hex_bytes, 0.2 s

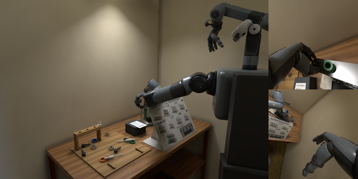R 540 12 1250, 36 92 -18, -11 23 97, 96, tips 17 -13 122, 29 106 123, 6 107 125, -18 107 121. L 58 486 1501, 0 100 0, 89 0 -45, 31, tips 17 -23 124, 26 -70 124, 6 -70 124, -13 -41 60. Base. Camera 653, 0 23 97, 100 1 0

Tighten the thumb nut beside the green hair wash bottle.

8008008008008008000008008008008008008008008008008008008007FD80A7F68017F22FAAC780080080080080080080080080080280981A800800800
